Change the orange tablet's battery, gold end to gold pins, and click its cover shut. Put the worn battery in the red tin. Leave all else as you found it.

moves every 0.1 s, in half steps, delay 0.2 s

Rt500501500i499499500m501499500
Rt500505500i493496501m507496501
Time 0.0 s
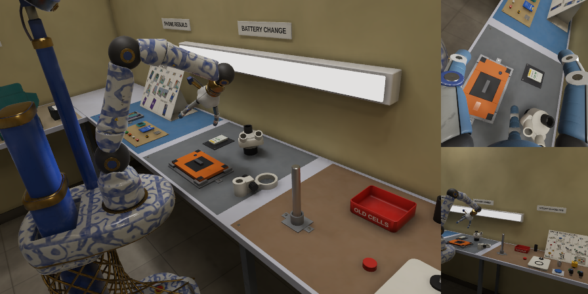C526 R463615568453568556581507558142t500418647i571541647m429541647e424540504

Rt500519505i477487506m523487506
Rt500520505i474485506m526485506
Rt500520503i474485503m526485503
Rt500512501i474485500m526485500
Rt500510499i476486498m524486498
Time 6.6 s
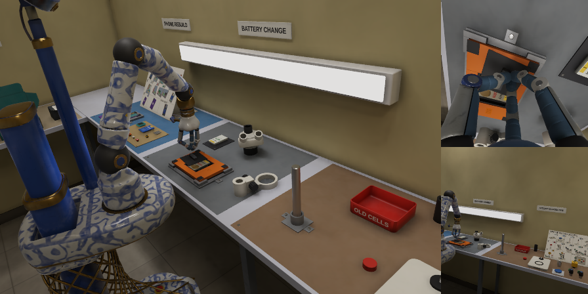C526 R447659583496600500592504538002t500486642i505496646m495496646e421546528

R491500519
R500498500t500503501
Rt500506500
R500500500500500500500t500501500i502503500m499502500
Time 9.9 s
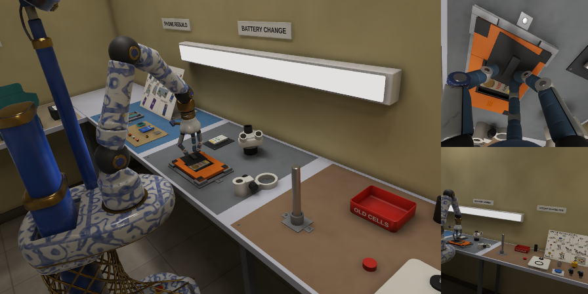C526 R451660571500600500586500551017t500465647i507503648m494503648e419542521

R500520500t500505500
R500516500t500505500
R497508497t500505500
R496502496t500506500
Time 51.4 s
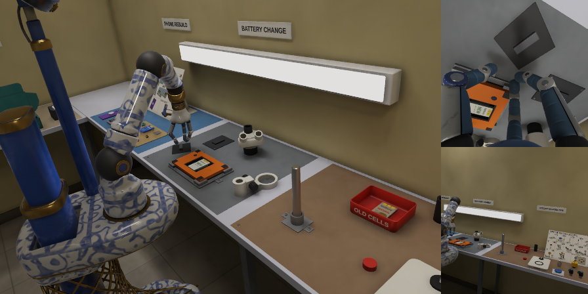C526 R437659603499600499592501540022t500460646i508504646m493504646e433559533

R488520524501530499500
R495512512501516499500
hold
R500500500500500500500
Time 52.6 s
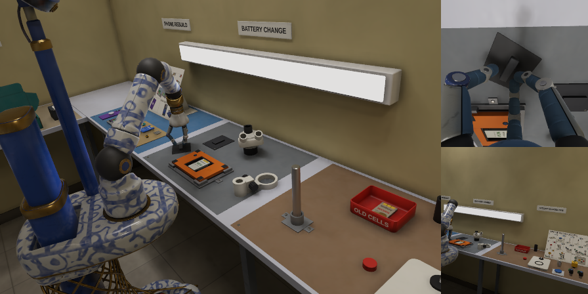C526 R434669611500600500600500510018t500464646i507503648m493503647e431565541

R496510499t500505500
R494504500t500505500i497499499
R496502499t500505500
Rt500505500
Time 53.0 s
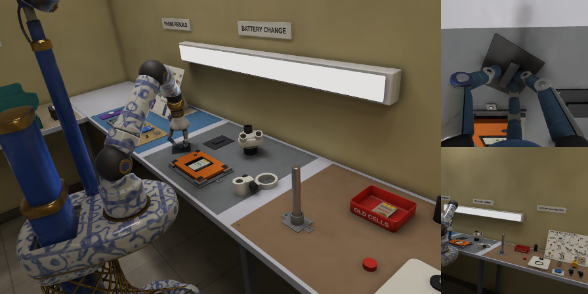C526 R433672611500600500600500510014t500469646i506503648m494503648e431566542

Rt500505500
Rt500502500
Rt500514494i480489486m520489486
Rt500528485i465480467m535480467
Rt500538475i457476447m542476447
Ri458477449m542477449
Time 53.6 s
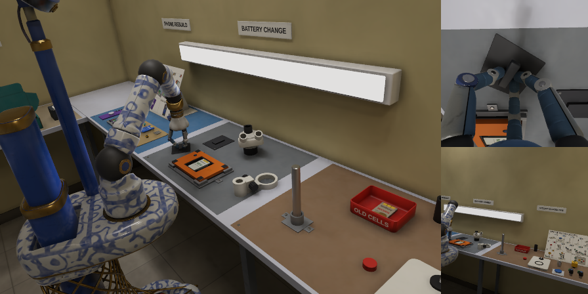C526 R433672611500600500600500510009t500475646i505502647m495502647e431566542

hold
R500496500t500536477
R500488500
R500480500
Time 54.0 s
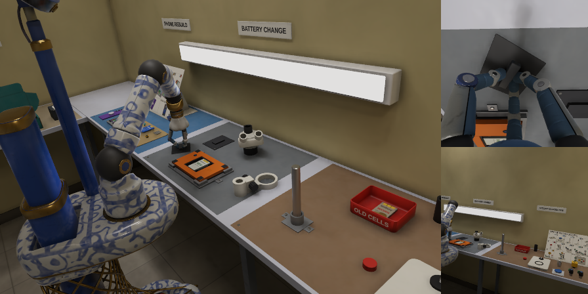C526 R433672611500600500600500510006t500476645i505501646m495502646e431566542

R500476500
R500482500
hold
hold
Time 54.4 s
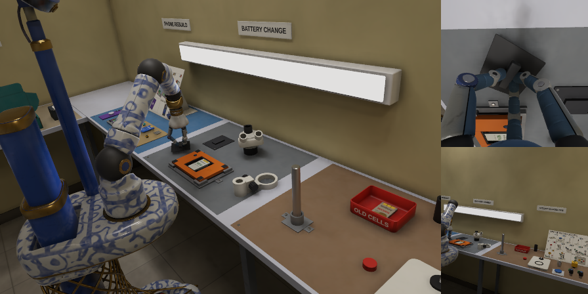C526 R433668611500600500600500510006t500477645i505502646m495502646e431565540

hold
R503480491500498500500
R506462481500494500500
R520460455501486499500
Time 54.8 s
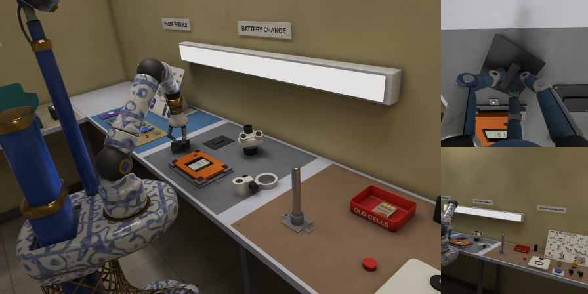C526 R433666611500600500599500510006t500477645i505502646m495502646e431564539

R532468431501480499500
R538476415501476499500
R539486411499472499500
R541494409499470499500
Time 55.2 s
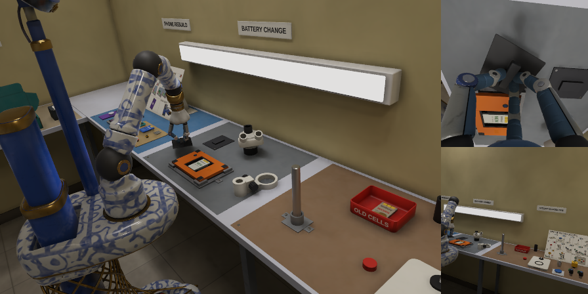C526 R439659598501600502597499524006t500477645i505502646m495502646e432554527

R539498411500470497500
R541500409500472497500e505472436
R539504411499472499500
R538508415499474499500
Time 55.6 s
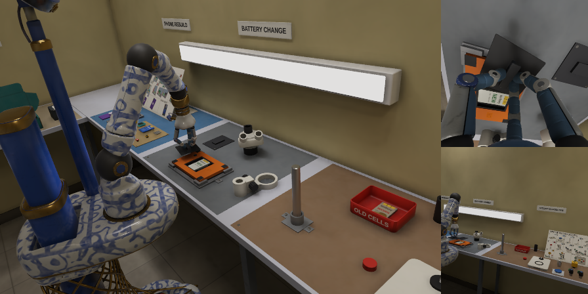C526 R447658578502600503590497544006t500477645i505502646m495502646e432547513

R534510422499480499500
R525514441499486499500
R517516464499492499500
R508510486
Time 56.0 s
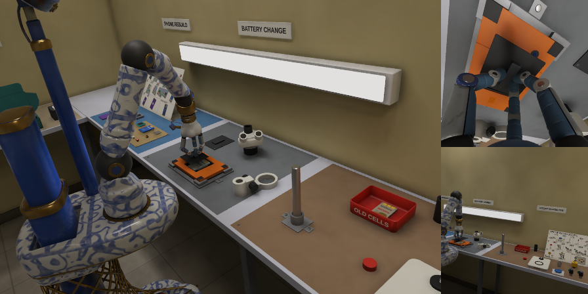C526 R454661562503600503581496558006t500477645i505502646m495502646e432544504

hold
hold
R500500500
hold
R504500498
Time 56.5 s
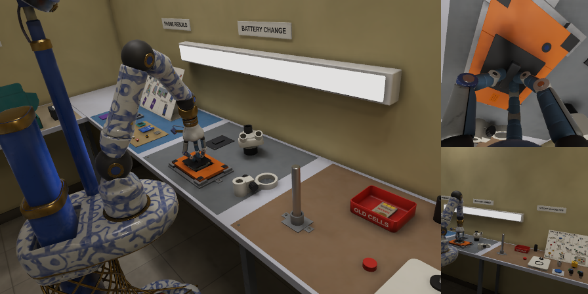C526 R455662560503600502581496559006t500477645i505502646m495502646e432544503

R508502497
R508504497499498501500
R507506496
R506506497501500501500
R506508497
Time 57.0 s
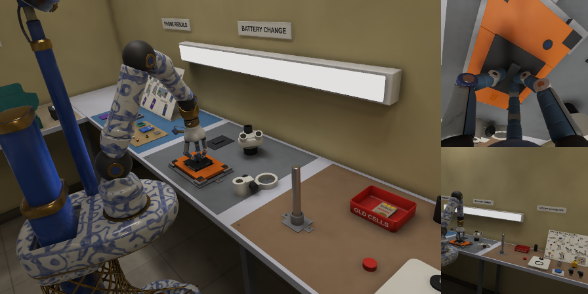C526 R457663560503600502580497559006t500477645i505502646m495502646e434544503

R501508499
R500510500
R500510500
R501510499
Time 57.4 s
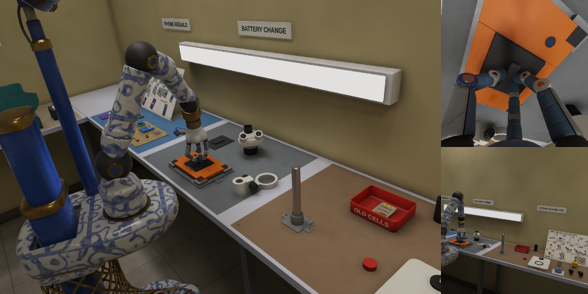C526 R458665559502600503580497559006t500477645i505502646m495502646e435545504

R501512499
R500516500
R500518500
R500522500
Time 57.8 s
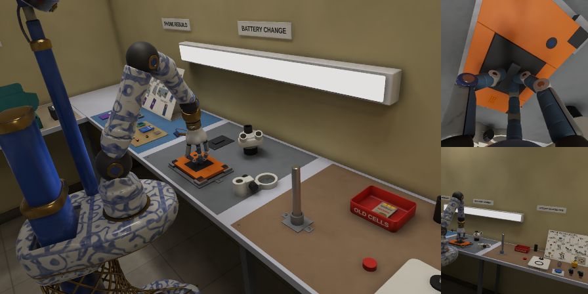C526 R458666559502600503580496559006t500477645i504501646m495502646e436545504

R500500500
hold
hold
hold
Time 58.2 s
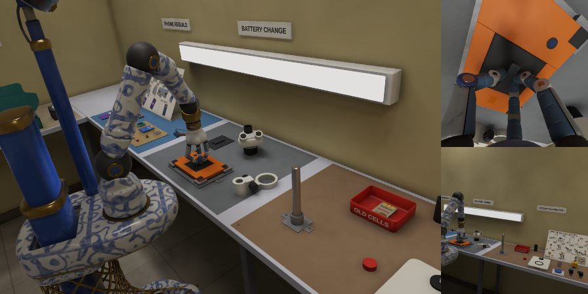C526 R458666559502600502580497559006t500476645i504501646m495501646e435545504

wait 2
R500500500t500533479i460478453m540478453
R500498500t500528484i464480463m536480463
R500496500t500525488i467482470m533482470
Rt500522490i470484474m530484474
Rt500520491i472485476m528485476
Rt500519492i473485478m527485478
Rt500518492i474486479m526486479
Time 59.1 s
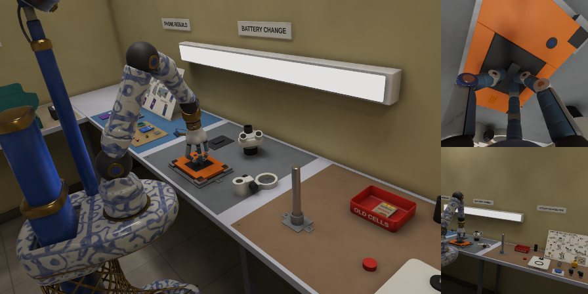C526 R458665559502600503580496559009t500475646i506502647m494502647e435545504

Ri475487480m525487480
Rt500513494i481490486m519490486
Rt500505498i493496496m507496496
R500500500t500499500i501500500m499500500
Rt500499500i501500500m499500500
R499498499t500499500i501501500m499501500
R499484499t500498499i502501499m498501499
R500464500499500499500t500494500i505503499m495503499
R499440507500500489500t500488501i516509499m484509499
R498428514501500479500t500484501i522513500m478513500
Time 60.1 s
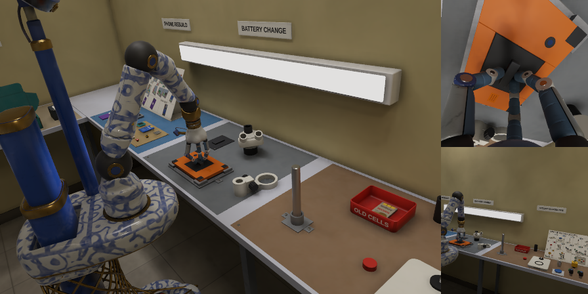C526 R458662559503600502580496559015t500471645i508504647m492504647e433544503

R497432521500500470500t500481501i523514500m477514500
R497446524500500465500t500481500i521513500m479513500
R497458527499500460500t500484500i516510500m484510500
R497464527499502460500t500492500
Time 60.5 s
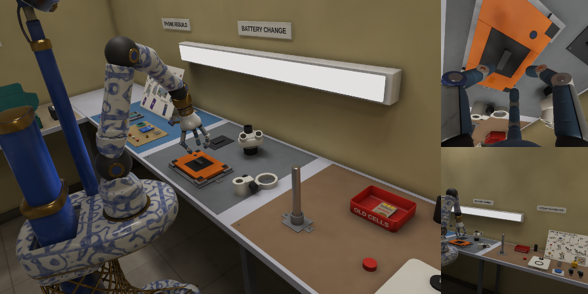C526 R458648563523597503578480559066t500450647i532518647m468518647e419539501

R498468528501502460500t500498500
R498470531501500460500t500502500
R497470535501500460500t500504500
R499472540500500462500t500505500
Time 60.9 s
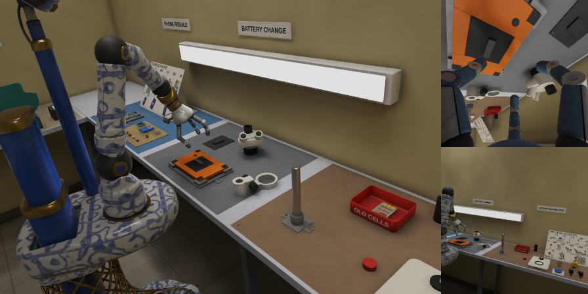C526 R458640569550586503569458559086t500443647i541524647m459524647e414538503

R500472547500500462500t500505500
R498470552502500463500t500505500
R497472550500500473500t500504500
R500478538501500484500
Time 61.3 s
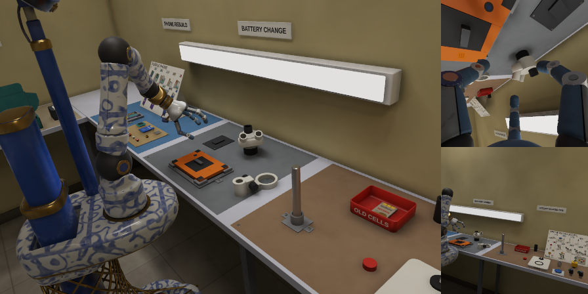C526 R459633579572569503555441559082t500449647i542524647m458524647e415541513

R502490521
R502496507
hold
hold
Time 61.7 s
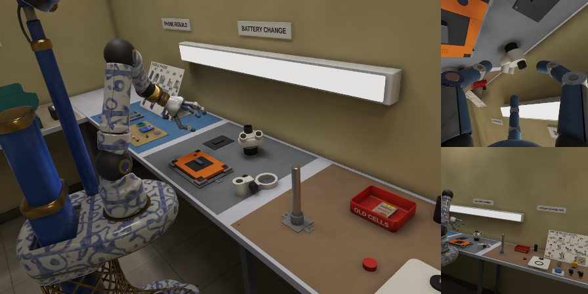C526 R459630585577564503551437558081t500451647i542524647m458524647e415543517

hold
hold
hold
hold
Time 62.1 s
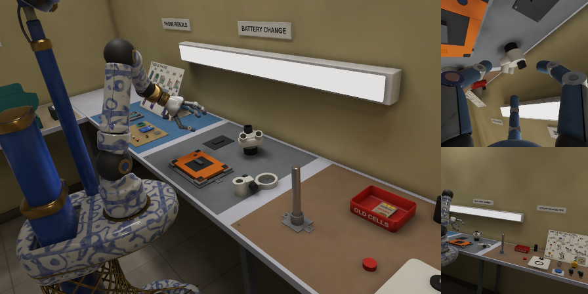C526 R459630585577564503551437558081t500451647i542524647m458524647e415543517

hold
hold
hold
hold
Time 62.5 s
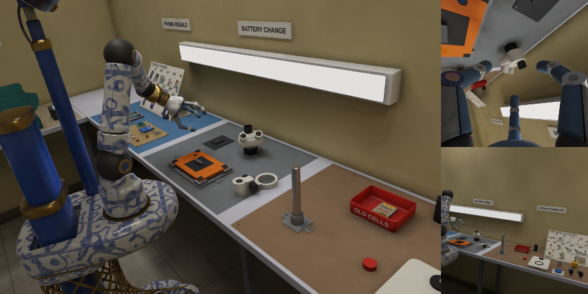C526 R459630585576564503551437558081t500451647i542524647m458524647e415543517

done
